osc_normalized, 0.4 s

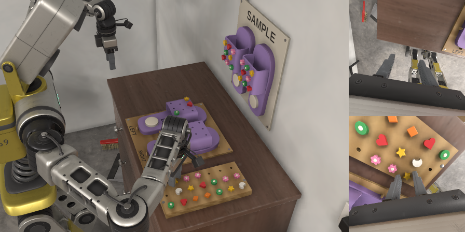R 385 -270 18, 0 0 -100, -76 -65 0, 27. L 333 252 140, 0 0 -100, -6 -100 0, 56. Base. Camera 100 -985 920, 28 71 -65, 93 -37 0

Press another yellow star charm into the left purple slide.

[-0.002, 0.001, -0.022, -0.007, 0.001, 0.004, 0.51, 0.000, 0.000, 0.000, 0.000, 0.000, 0.000, -0.01, 0.000, 0.000, 0.000]
